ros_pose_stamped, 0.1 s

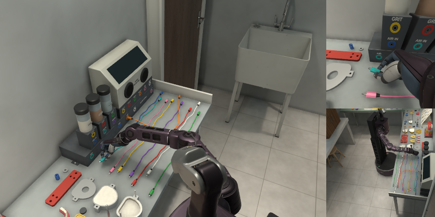R 656 -161 55, -5 59 -81, 100 0 -6, 2, tips 14 29 103, 13 50 104, 6 38 52, -9 36 47, -18 35 42. Base. Camera -97 304 1012, 51 -60 -62, -76 -65 0
pose: {position: {x: 0.6558, y: -0.1611, z: 0.0554}, orientation: {x: -0.678, y: -0.666, z: -0.200, w: 0.239}}
gripper: {position: 0.0025}
thumb: {thumb_x: 0.0144, thumb_y: 0.0292, thumb_z: 0.1034}
index: {index_x: 0.0132, index_y: 0.0505, index_z: 0.1044}
middle: {middle_x: 0.0057, middle_y: 0.0380, middle_z: 0.0523}
ring: {ring_x: -0.0087, ring_y: 0.0358, ring_z: 0.0469}
little: {little_x: -0.0183, little_y: 0.0350, little_z: 0.0424}
base: {forward: 0.0000, left: 0.0000, turn_left: 0.000}

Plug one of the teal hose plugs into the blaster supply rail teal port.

pose: {position: {x: 0.6536, y: -0.1588, z: 0.0617}, orientation: {x: -0.727, y: -0.609, z: -0.209, w: 0.237}}
gripper: {position: 0.0000}
thumb: {thumb_x: 0.0154, thumb_y: 0.0402, thumb_z: 0.1005}
index: {index_x: 0.0152, index_y: 0.0395, index_z: 0.1004}
middle: {middle_x: 0.0056, middle_y: 0.0382, middle_z: 0.0528}
ring: {ring_x: -0.0090, ring_y: 0.0359, ring_z: 0.0467}
little: {little_x: -0.0177, little_y: 0.0343, little_z: 0.0431}
base: {forward: 0.0000, left: -0.0001, turn_left: 0.000}
